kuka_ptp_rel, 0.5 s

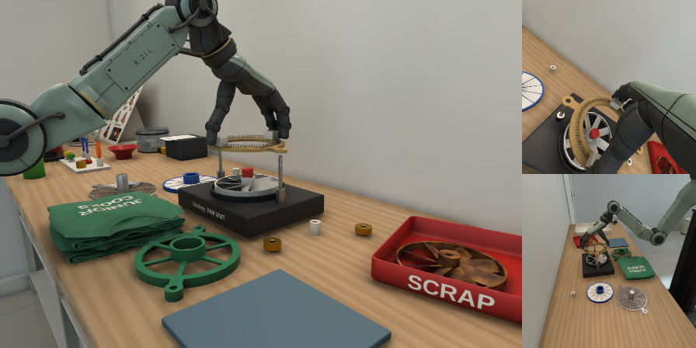R joints 20 22 108 6 -93 -8, 649 -169 159, 0 0 -100, 98 -18 0, 115, tips 20 -27 140, 28 139 141, 6 138 144, -16 130 143. Torso joints 646. Base. Camera 81 -676 269, 75 62 -24, 63 -77 -2

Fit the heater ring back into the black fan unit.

PTP_REL {A1 -0.01, A2 -1.19, A3 -0.62, A4 -0.24, A5 2.05, A6 0.24}
